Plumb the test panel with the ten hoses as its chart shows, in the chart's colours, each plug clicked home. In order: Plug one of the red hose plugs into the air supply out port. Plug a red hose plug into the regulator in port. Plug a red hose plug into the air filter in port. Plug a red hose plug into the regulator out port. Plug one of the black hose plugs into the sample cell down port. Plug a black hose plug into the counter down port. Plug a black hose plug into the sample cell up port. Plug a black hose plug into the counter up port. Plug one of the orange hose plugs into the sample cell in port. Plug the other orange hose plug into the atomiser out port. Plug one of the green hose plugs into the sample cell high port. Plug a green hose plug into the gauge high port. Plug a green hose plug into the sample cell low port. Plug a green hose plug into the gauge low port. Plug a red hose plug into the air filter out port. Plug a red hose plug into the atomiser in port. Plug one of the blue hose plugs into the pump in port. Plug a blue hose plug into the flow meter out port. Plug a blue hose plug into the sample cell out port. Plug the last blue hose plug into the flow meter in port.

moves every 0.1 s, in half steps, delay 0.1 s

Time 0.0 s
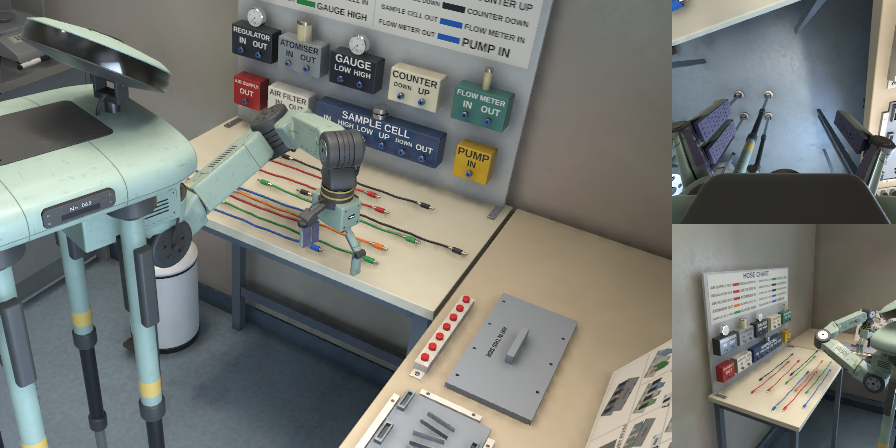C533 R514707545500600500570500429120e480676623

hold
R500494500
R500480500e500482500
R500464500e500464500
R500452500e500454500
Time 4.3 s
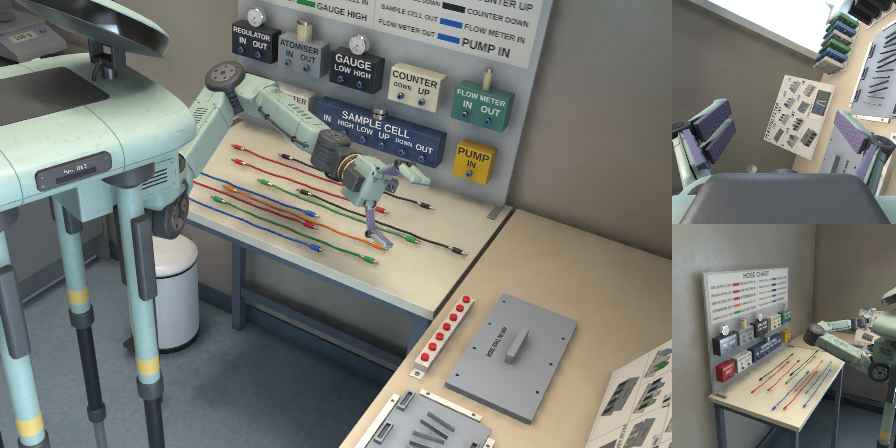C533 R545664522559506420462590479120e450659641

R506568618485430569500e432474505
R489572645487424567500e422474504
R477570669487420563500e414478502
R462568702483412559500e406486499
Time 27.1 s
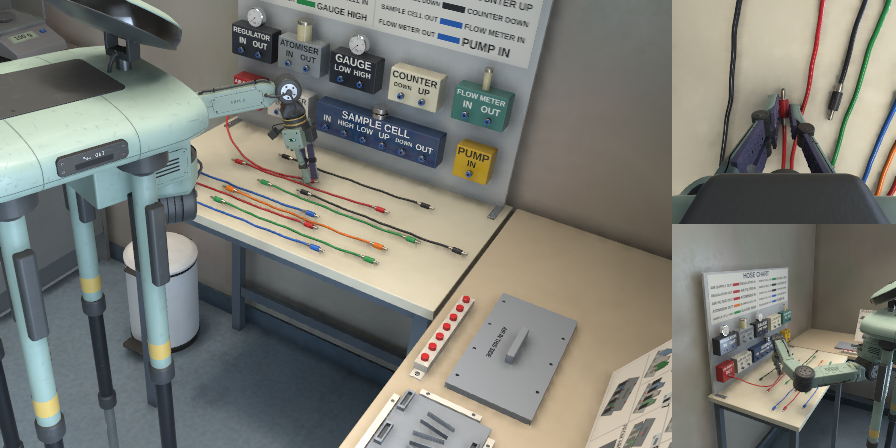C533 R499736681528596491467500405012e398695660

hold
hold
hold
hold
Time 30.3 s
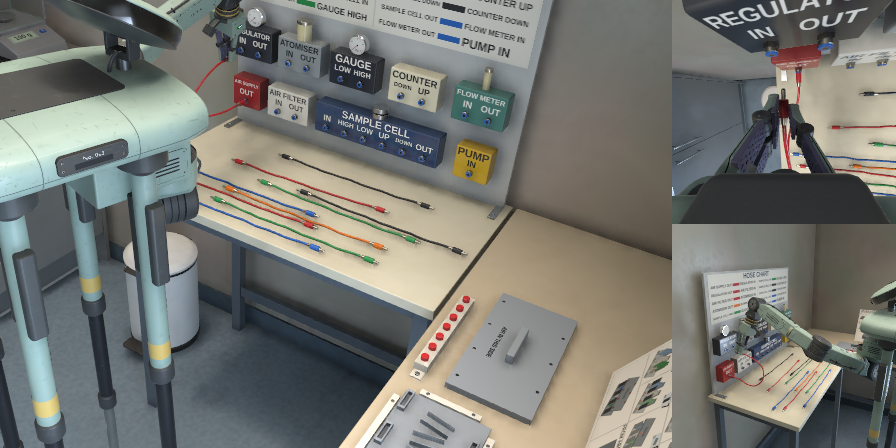C533 R439675736496593537582524448011e391656647

R510496530
R509500520
R507500512
hold
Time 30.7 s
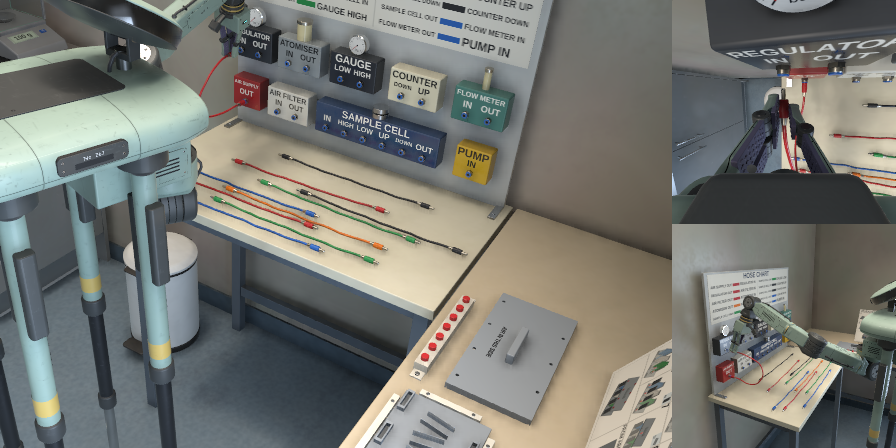C533 R440674742494593537584525452011e399655650

hold
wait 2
R502500500
hold
hold
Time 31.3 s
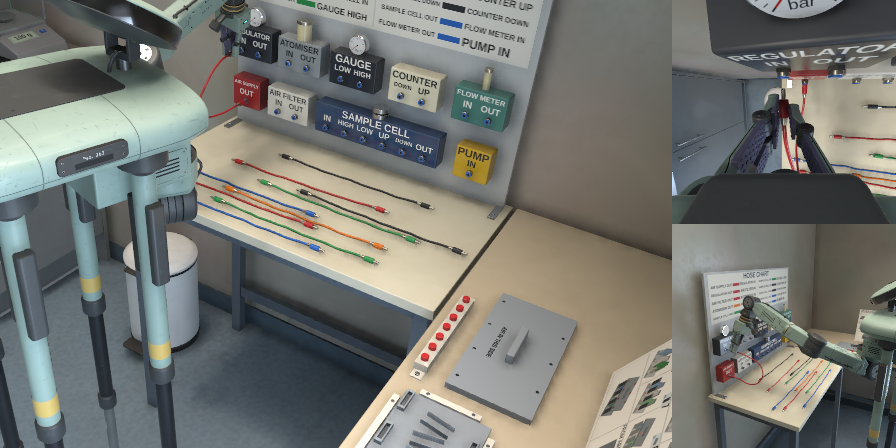C533 R440674742494592538584525451011e400655650

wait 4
R500500504500500502500
R502500506500502502500
R505502510498502502500
R505502512498502502500
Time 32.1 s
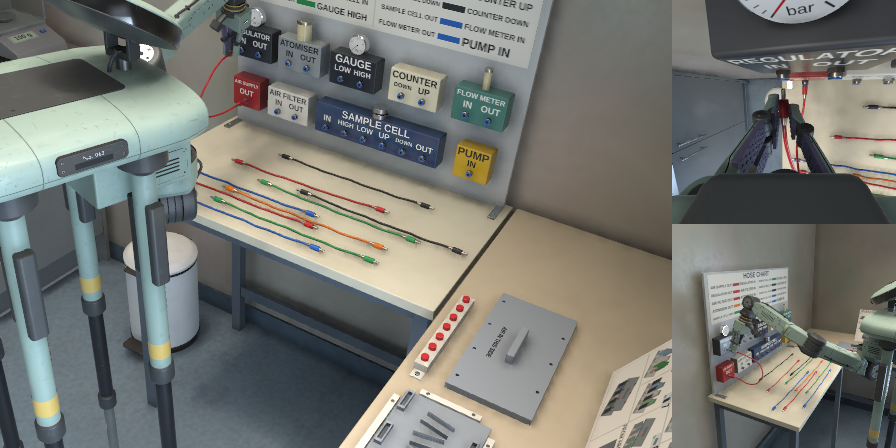C533 R441674743493592538583526451011e401655651

R507500512
R507500512
R507500514
R509502518502500500500
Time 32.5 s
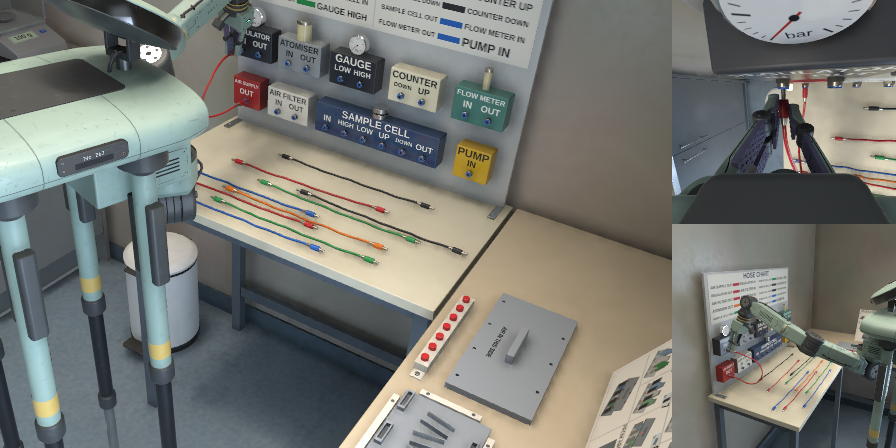C533 R442674746493593537583526450011e406656652

R513502521504500500500
R515504525506500498500
R517504527508502496500
R517506525508502496500
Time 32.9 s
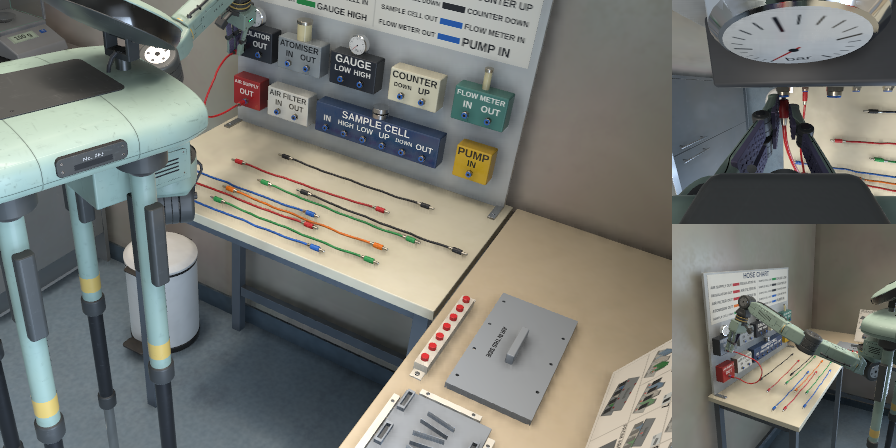C533 R443674748493593536583526450011e411656654

hold
hold
R511504515506502498500
R506502510504502500500e492496494
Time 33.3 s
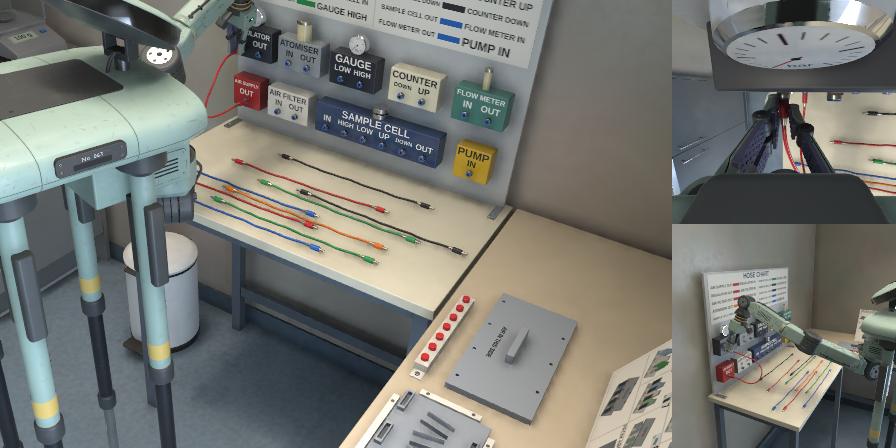C533 R443674748493593536583526451011e412656654

R500500502e484492495
R496500496502502500500e484494497
R496498494500502500500
hold
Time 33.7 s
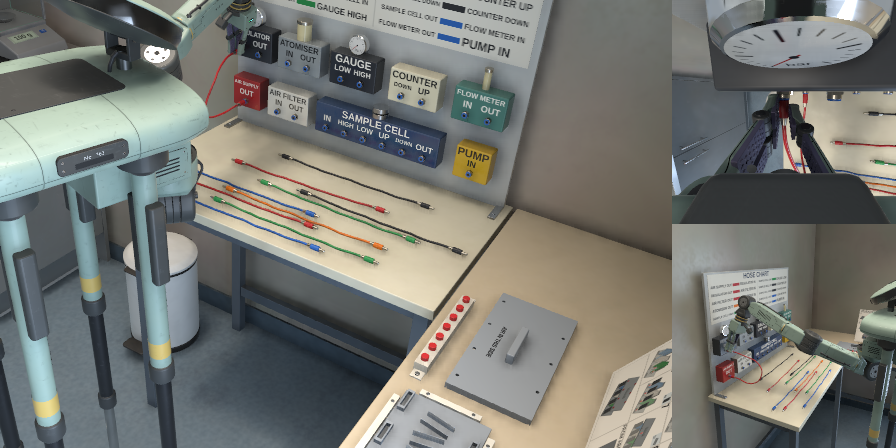C533 R443674748493593537583526451011e409655653

hold
R498498498498500500510
R500498498498500500508
hold
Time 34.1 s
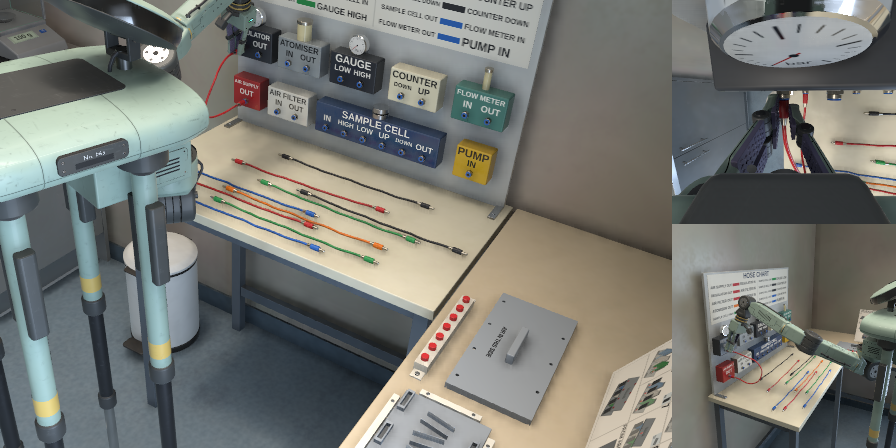C533 R443674748493593537583526450012e409655653

hold
hold
R500500500
hold
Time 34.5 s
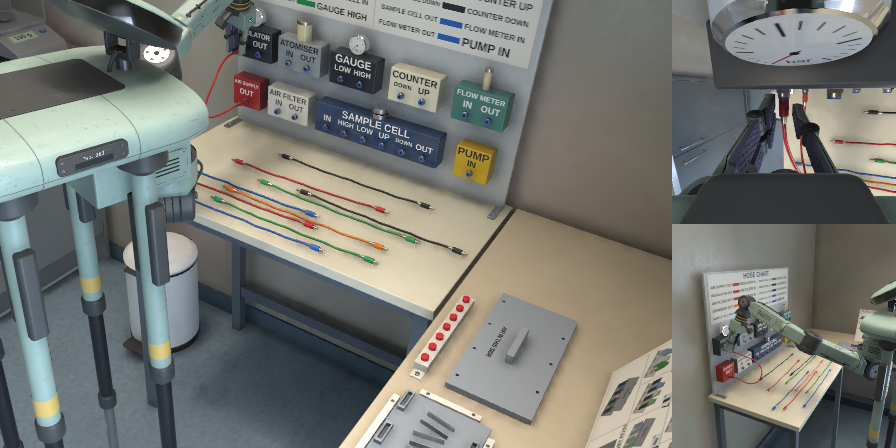C533 R443674748493593537583526450022e409655653

hold
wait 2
R500496498
R500492494
R499484486500498500500
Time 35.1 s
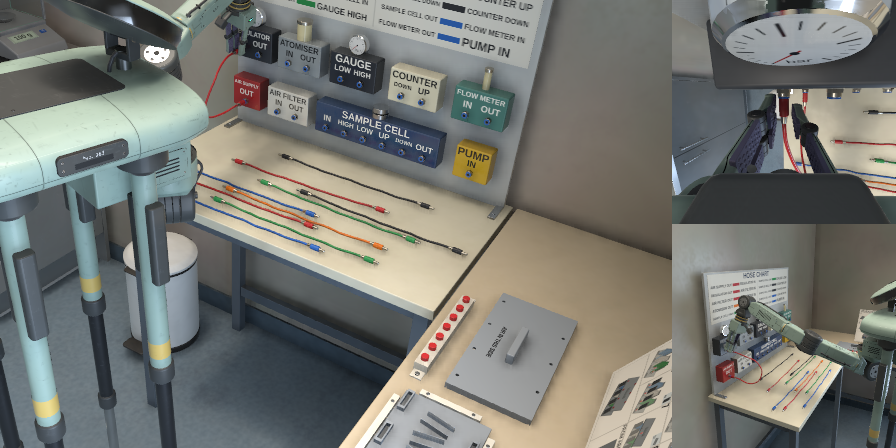C533 R443674748493593537583526450020e409655653

R501480480500496498500
R505482478500490496500
R511492475498482494500
R517504473497474490500
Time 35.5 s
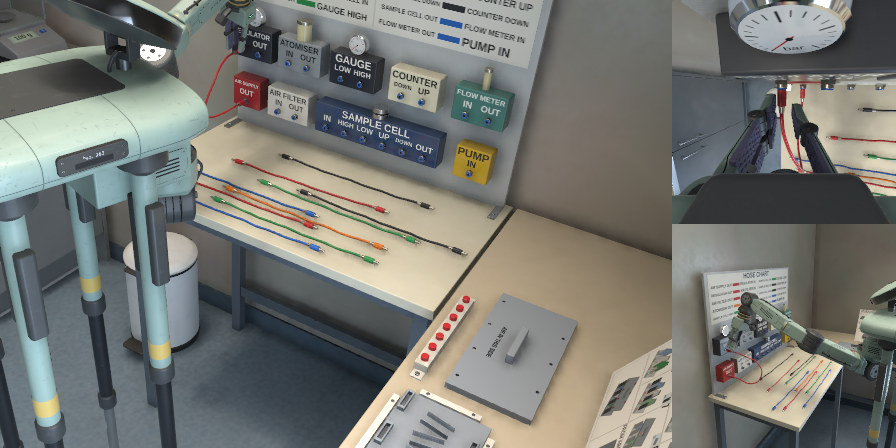C533 R444670744493593537585525453020e408653651

R519516473499468488500
R517528473499464490500e480502495
R515536471500464492500
R510544467500464494500
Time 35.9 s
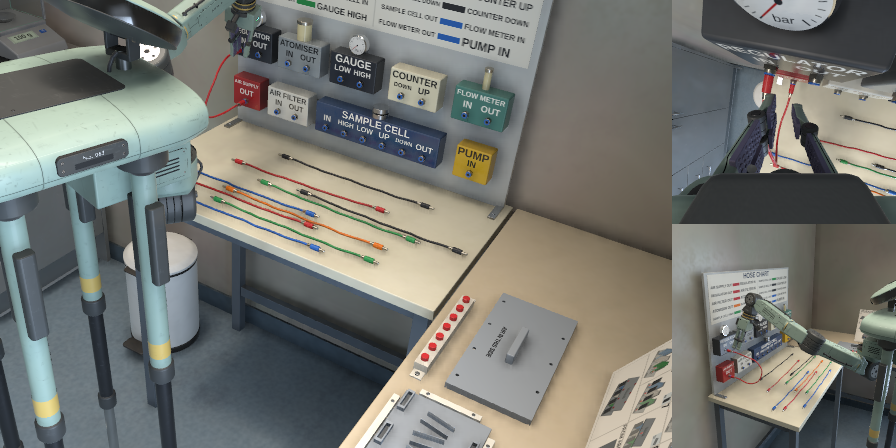C533 R448674737491594534596518477020e403654650

R504548466498464494500
R504550464498464494500
R506550464500464494500e478510497
R506552464500462494500e480510497
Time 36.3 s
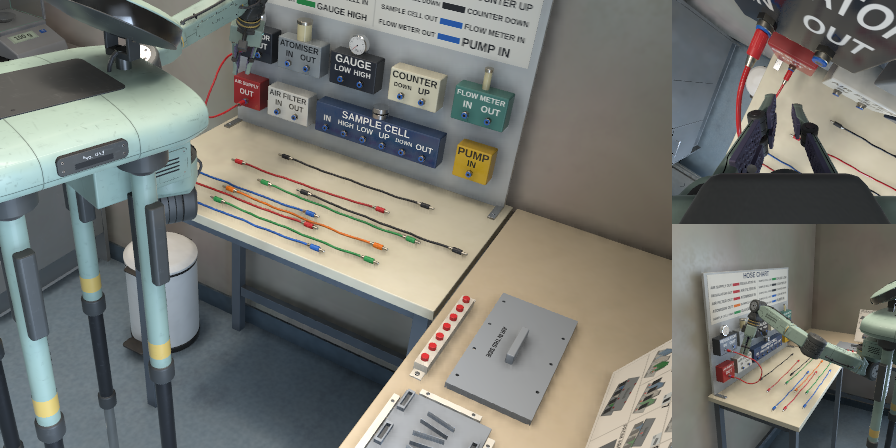C533 R449683731487594531599514501020e398656650

R504550466500462494500e482512499
R504550466500464494500e484514501
R506552464500462494500e486514501
R506552464502462494500e488512501
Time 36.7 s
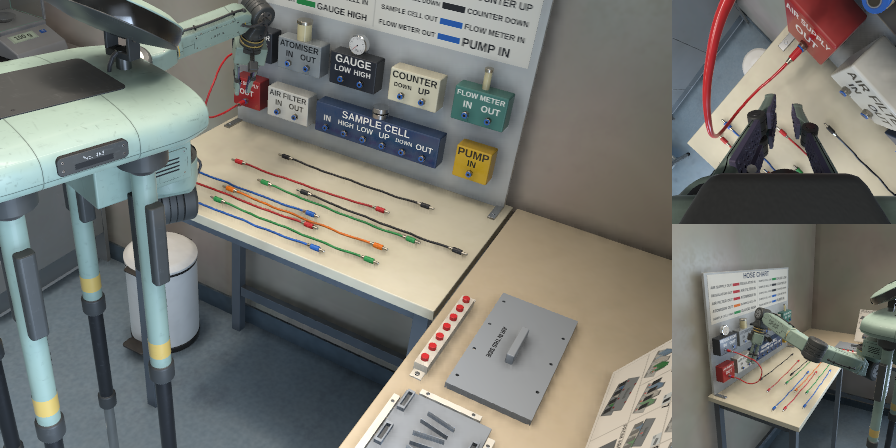C533 R450694723482594528595510528020e394659650

R504550466502464496500
R504548466500464496500
R504548464500464494500
R504546464502464496500
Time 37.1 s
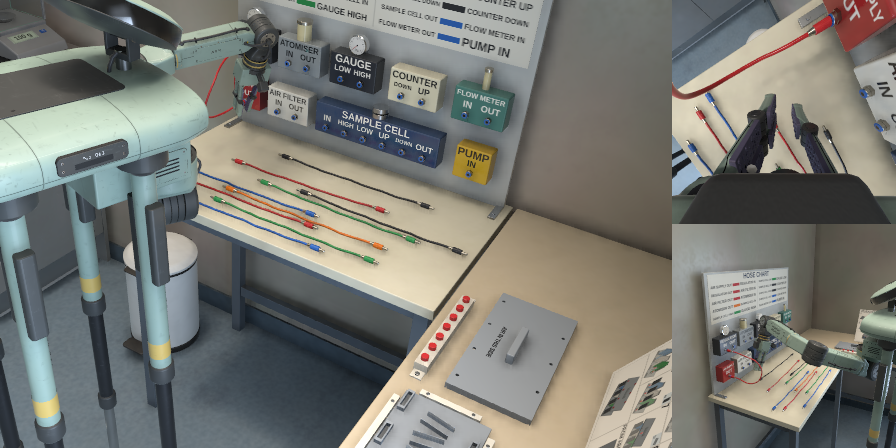C533 R451706715478595523584506554020e391662650

R502544462502462496500
R502544462502462496500e494508500
R502546462500464496500e494508500
R502540464500468498500
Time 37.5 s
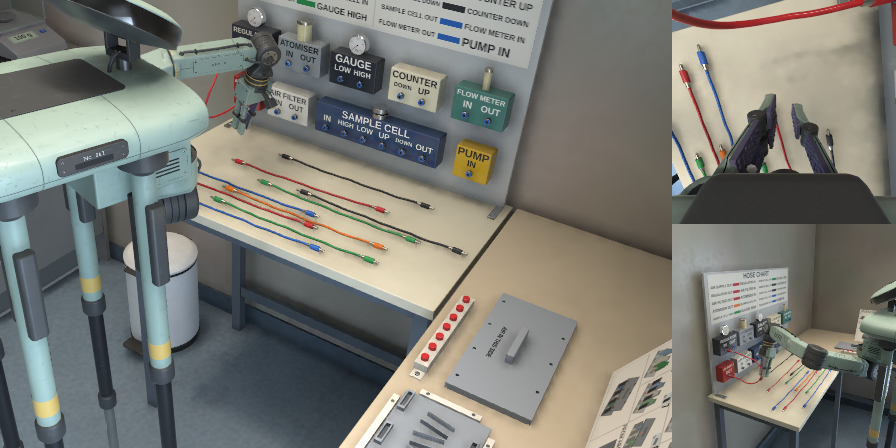C533 R452716707476595518566502575020e389665650

R502534470500472498500
R503524480502478498500
R501514488502488498500
R500506494500494500500
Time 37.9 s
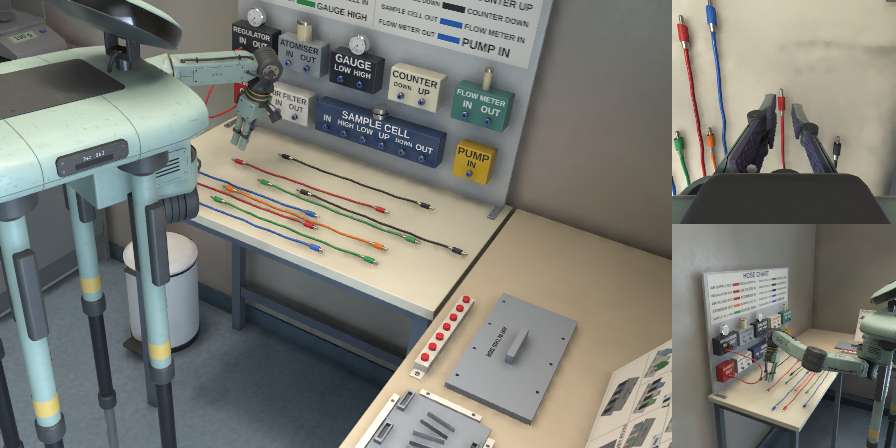C533 R453723700474595514548501587020e388667651

hold
hold
hold
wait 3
R500508500
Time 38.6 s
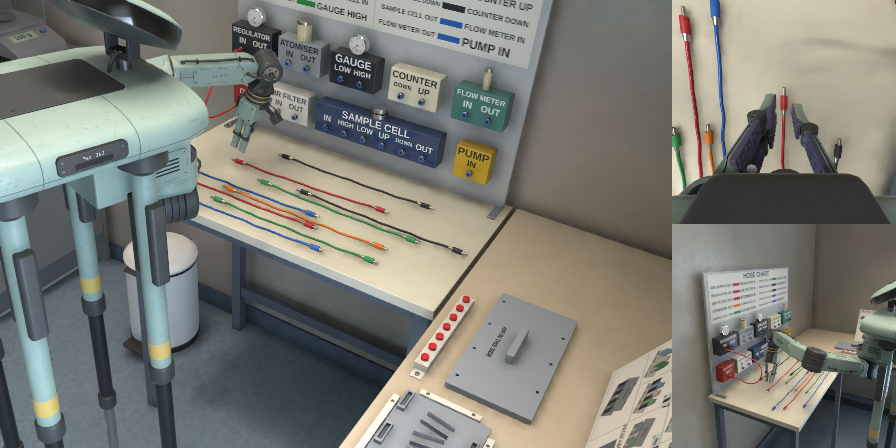C533 R453724699473595513546501589020e388667651

R498518500500502498500
R496530502
R496538502
R498534500
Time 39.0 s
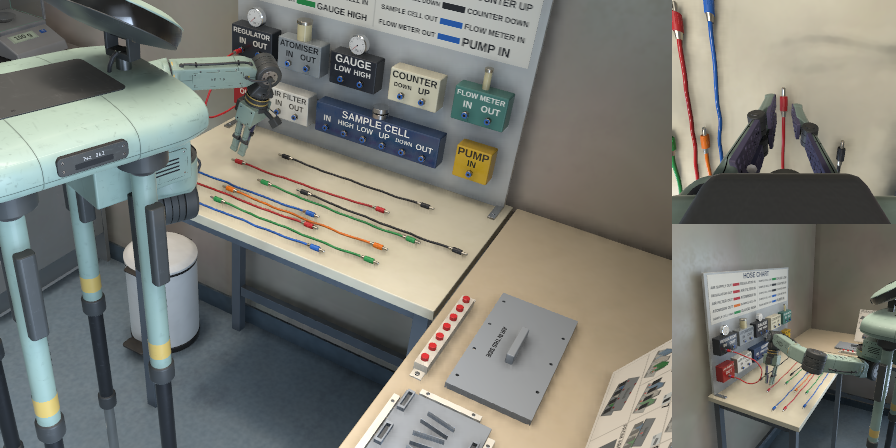C533 R452729700474596513547500588020e387671651

R498528500e494508500
R498522500e494504498
R498518500e498506500
R500514500
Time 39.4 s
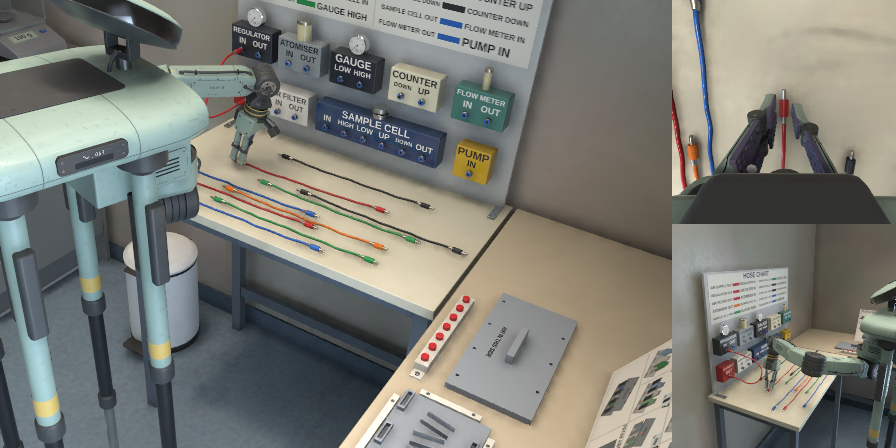C533 R452734700474596514547500588020e387672651

R500508500
R500504500
R500504500500500498480
hold
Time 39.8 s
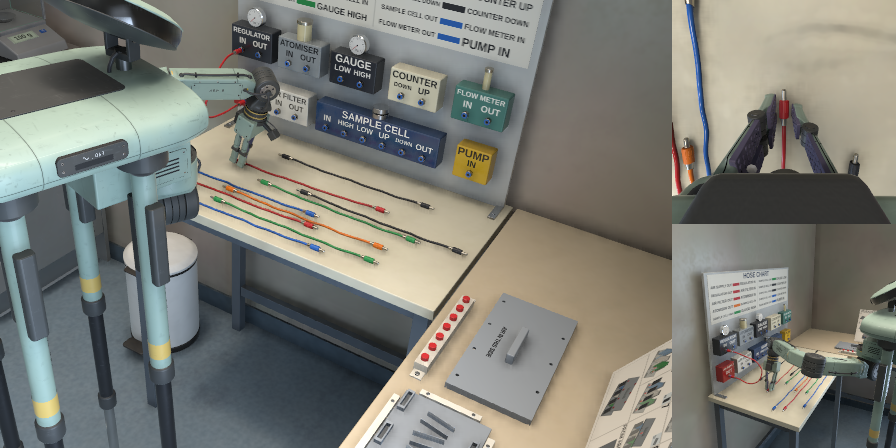C533 R452736700474596514547500588020e386673651

hold
hold
hold
hold
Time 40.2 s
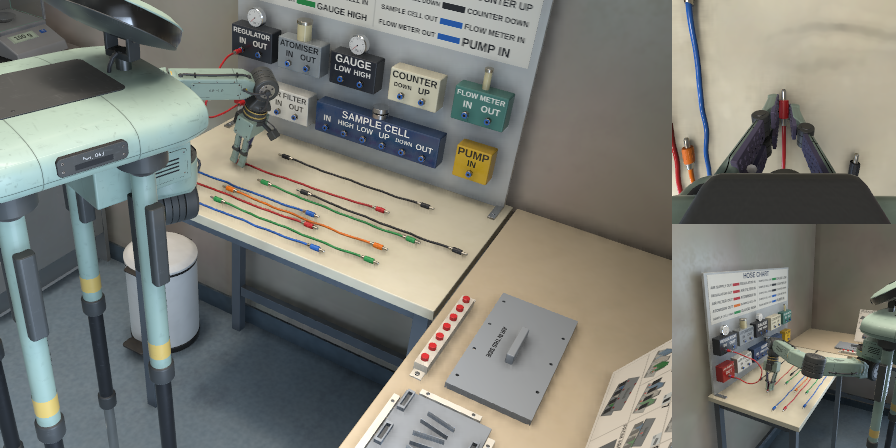C533 R452736700475596513547500588012e386673651

hold
hold
hold
hold
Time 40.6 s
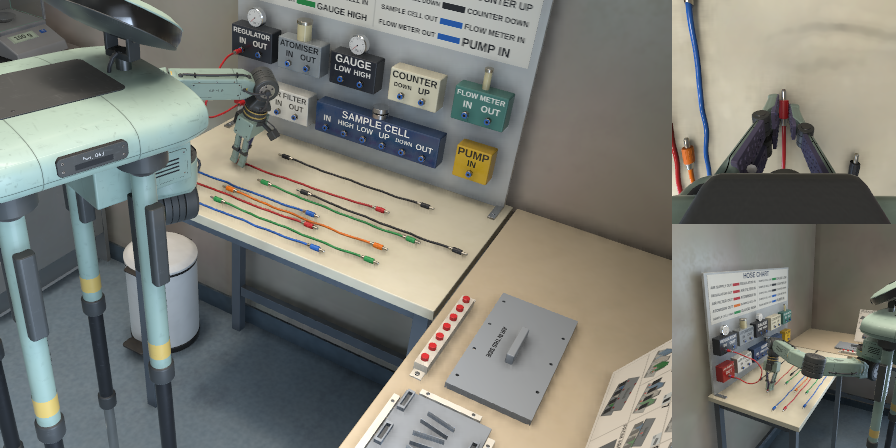C533 R452736700475596513547500588012e386673651

R502496502
R500486502
R498472500500502500500
R494460500500506500500
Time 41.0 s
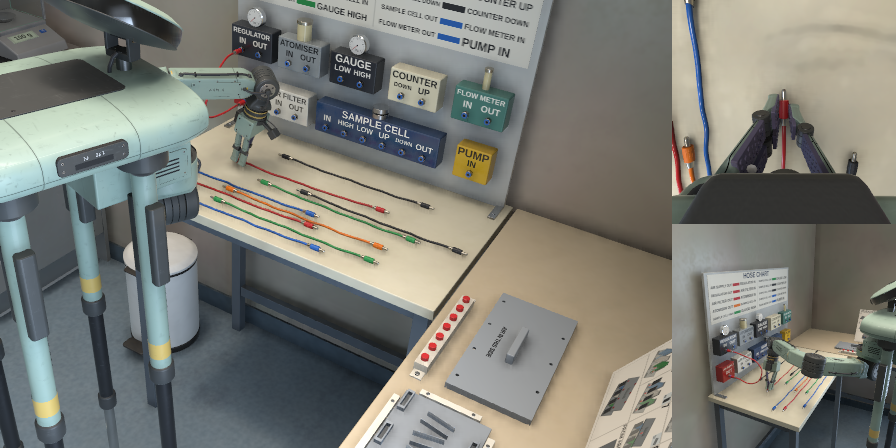C533 R452735700475596513547500588011e386673651

R488456501500514500500
R480458501500522502500e479476481
R474464503500530500500e473480477
R470468504500534500500
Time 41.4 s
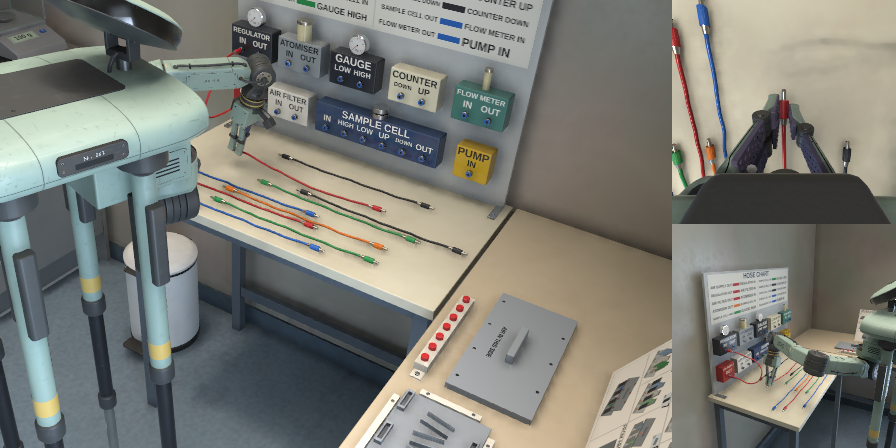C533 R449726700476596516556500583011e383669649

R468472504500536500500
R470474504500536500500
R472478503498536500500
R476480503498538500500
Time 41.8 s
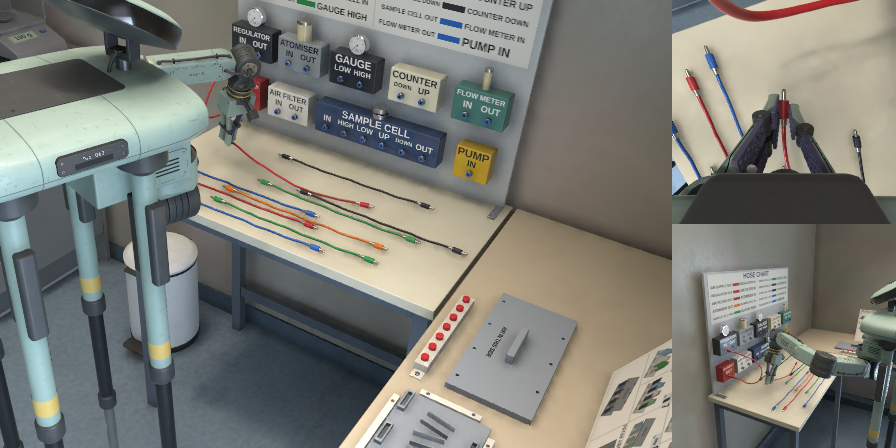C533 R443720701482596522576500565011e375668643

R482488503500538502500e473502479
R484492503500538502500e475502479
R486494503500538500500e475508481
R488494503500536500500
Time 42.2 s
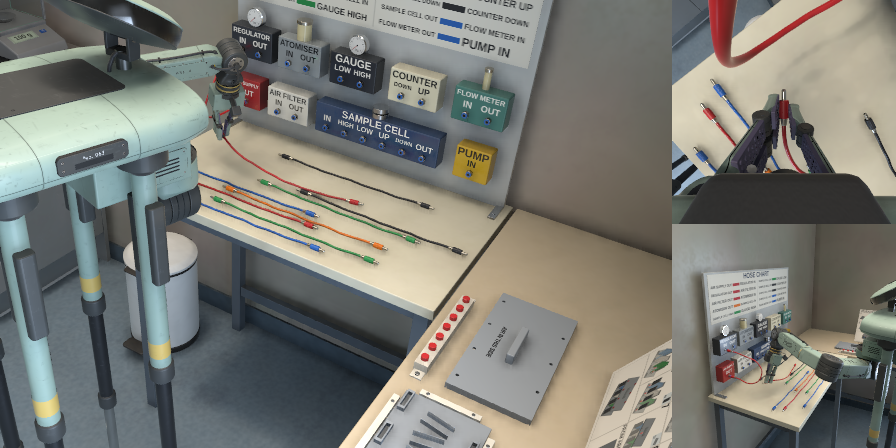C533 R438716701488596526591501541011e369669638

R488496503500536500500
R490496503500538502500
R498496508500536502500
R513496513500538500500
